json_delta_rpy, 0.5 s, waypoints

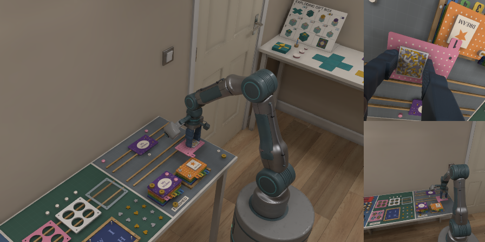R 456 -180 893, 4 7 -100, 35 93 8, 49. Base. Camera 90 1227 2148, 22 -76 -61, -95 -31 4

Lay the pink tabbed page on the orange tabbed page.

{"arm": {"position": {"x": -50.6, "y": 78.6, "z": 4.5}, "rotation": {"roll": 0.4, "pitch": 0.2, "yaw": 0.0}, "grip": 0.51}, "base": {"forward": 0.0, "left": -0.3, "turn_left": 0.0}}
